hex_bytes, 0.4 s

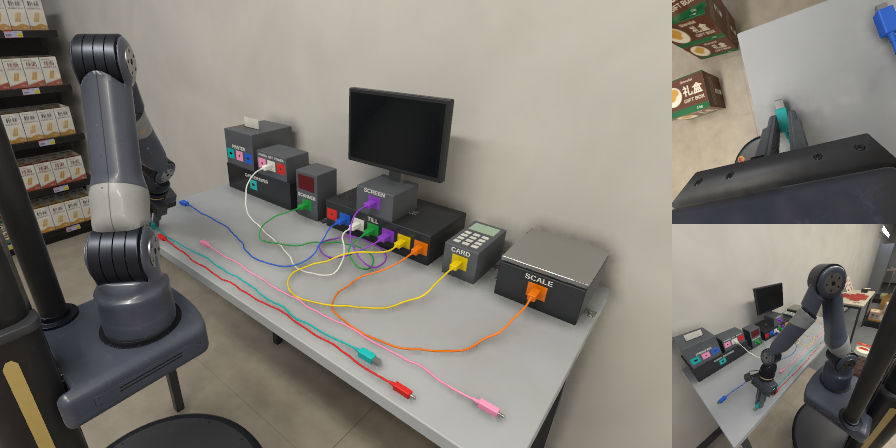R -545 535 1107, -36 88 31, 66 0 75, 15. Base. Camera 551, 0 44 90, 100 0 0

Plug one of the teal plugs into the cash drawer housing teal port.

90F9335C26F0802A19FFF800800800
